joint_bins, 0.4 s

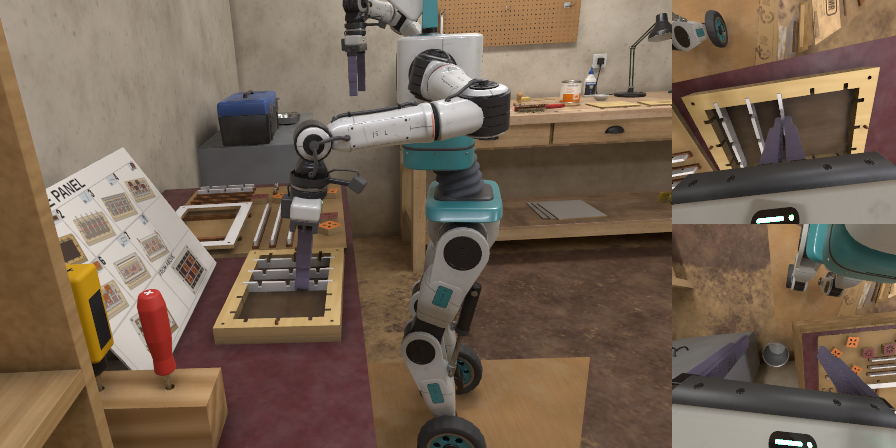R joints 135 54 -100 124 -54 98 -110, 310 -208 281, 0 0 -100, 0 100 0, 128. L joints 104 115 -108 94 85 -77 -8, 254 657 33, 13 3 -99, -20 98 0, 5. Torso joints 386. Base. Camera -19 1447 450, 23 -91 -35, -97 -23 -5

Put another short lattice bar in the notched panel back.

128 128 128 128 128 128 128 255 128 128 128 128 128 128 128 40 128 128 128 128
